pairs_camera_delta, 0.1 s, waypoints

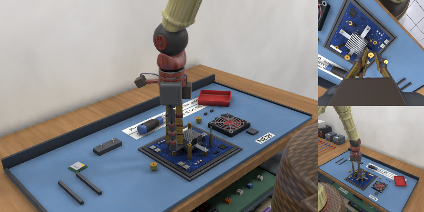R 39 91 1019, 4 90 44, -15 44 -89, 24. Camera 596, -4 -90 -43

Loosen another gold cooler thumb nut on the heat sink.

position x=+0 y=+0 z=+0 rotation rx=+0.7 ry=+15.3 rz=+7.3 grip=-16
